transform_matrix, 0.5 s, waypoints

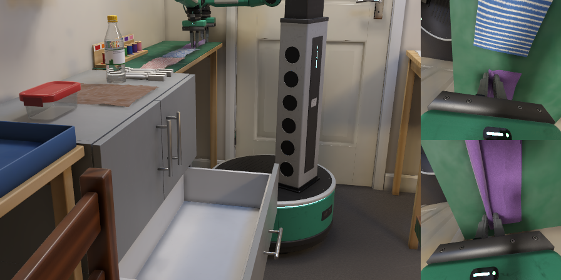R 593 -260 814, 0 -1 -100, 91 42 0, 12. L 509 -76 814, -1 -1 -100, 91 42 -1, 12. Base. Camera -1031 1769 1127, 58 -75 -32, -79 -62 0
right matrix: -0.418 0.909 0.002 0.593 0.909 0.418 -0.009 -0.260 -0.009 -0.002 -1.000 0.814; gripper: 0.012
left matrix: -0.417 0.909 -0.005 0.509 0.909 0.417 -0.008 -0.076 -0.005 -0.008 -1.000 0.814; gripper: 0.012
base: 0.000 0.000 0.000

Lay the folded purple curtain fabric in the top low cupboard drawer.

right matrix: -0.419 0.908 0.004 0.600 0.908 0.419 -0.002 -0.257 -0.003 0.003 -1.000 0.811; gripper: 0.004
left matrix: -0.415 0.910 -0.007 0.516 0.910 0.415 0.000 -0.071 0.003 -0.006 -1.000 0.810; gripper: 0.006
base: 0.000 0.000 0.001
